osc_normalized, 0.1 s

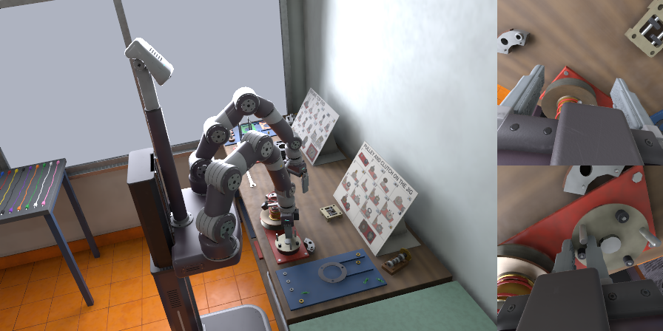R 347 -4 53, 0 0 -100, -30 -95 0, 19. L 445 188 140, 1 0 -100, 50 -87 1, 94. Base. Camera 43 -1240 1188, 12 84 -53, 97 -21 -11

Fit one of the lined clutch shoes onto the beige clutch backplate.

[-0.001, 0.000, 0.022, 0.000, 0.000, 0.000, 0.44, 0.000, 0.000, 0.000, 0.000, 0.000, 0.000, -1.00, 0.000, 0.000, 0.000]
